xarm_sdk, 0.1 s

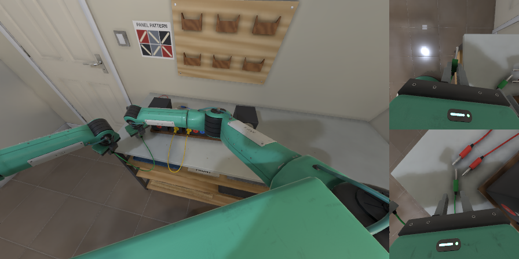R 690 153 45, 29 17 -94, 50 -87 0, 31. L 607 298 52, 21 27 -94, 78 -63 -1, 14. Base. Camera 132 -20 634, 64 -19 -75, -28 -96 0
right.set_servo_cartesian([689.8, 153.1, 44.6, 179.9, -19.8, 29.8])
right.set_gripper_position(238)
left.set_servo_cartesian([606.8, 298.0, 51.5, -179.6, -19.8, 51.0])
left.set_gripper_position(105)
base.move(0.0, 0.0, 0.0)

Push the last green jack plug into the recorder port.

right.set_servo_cartesian([690.6, 153.2, 44.3, 179.9, -19.7, 28.8])
left.set_servo_cartesian([606.9, 297.9, 51.5, -179.6, -19.8, 51.0])
left.set_gripper_position(0)
